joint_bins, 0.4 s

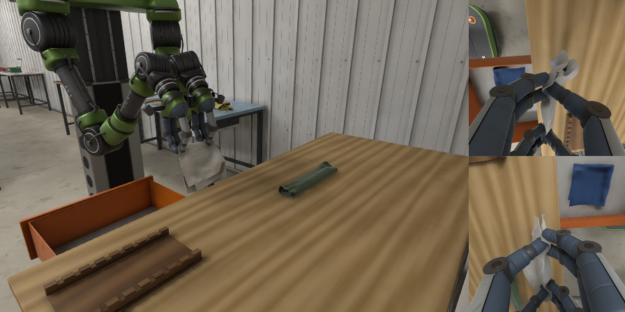R joints -17 20 120 -13 -94 -169, 577 -100 1027, 13 0 -99, -99 1 -13, 0, tips 0 -8 144, 12 3 147, -12 4 146. L joints -28 25 112 -16 -91 -165, 584 -7 1027, 14 -2 -99, 98 -11 14, 0, tips 0 8 144, 12 -5 147, -12 -6 146. Torso joints 598. Base. Camera 1226 -561 1279, -65 68 -34, 73 69 -1

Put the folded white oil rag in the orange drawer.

125 114 148 126 127 126 0 128 128 128 128 128 128 128 128 128 118 115 149 119 124 133 0 128 128 128 128 128 128 128 128 128 128 128 128 128
